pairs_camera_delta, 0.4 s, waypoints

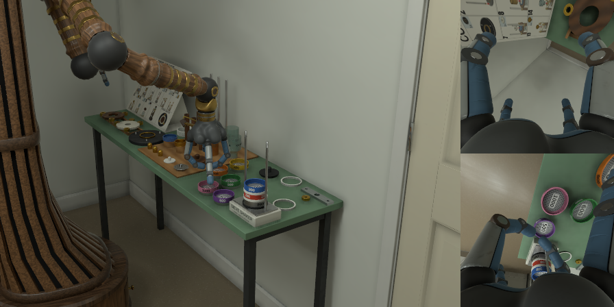R -78 51 2083, 1 93 37, 100 -4 9, 15, tips 0 -17 162, 144 0 159, 0 17 163, -145 0 158. L -600 -424 2926, 18 56 81, 11 81 -58, 195, tips 0 110 179, 110 0 179, 0 -110 179, -110 0 179. Base. Camera 951, 0 -93 -37

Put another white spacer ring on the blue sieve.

R: position x=-4 y=-5 z=+18 rotation rx=+0.0 ry=+1.4 rz=+1.0 grip=+1 thumb thumb_x=+0 thumb_y=+0 thumb_z=+0 index index_x=+3 index_y=+0 index_z=-3 middle middle_x=+0 middle_y=+1 middle_z=+0 ring ring_x=+0 ring_y=+0 ring_z=+0 | L: position x=+0 y=+0 z=+0 | base forward=+0 left=+0 turn_left=+0.0
